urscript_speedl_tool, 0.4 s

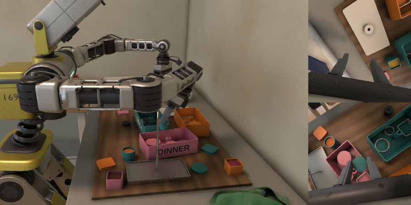R 45 395 935, -45 89 8, 17 0 99, 36. L 51 386 1343, 0 100 0, -53 0 -84, 56. Base. Camera 1310, 1 34 94, 100 -2 0

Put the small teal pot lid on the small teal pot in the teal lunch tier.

speedl(in_tool([0.124, 0.186, 0.063, 0.21, 0.00, -0.38]), a=5) # right
rq_move(254) # right
speedl(in_tool([0.000, 0.000, 0.000, 0.00, 0.00, 0.00]), a=5) # left
rq_move(125) # left
set_base([0.000, 0.000, 0.000])
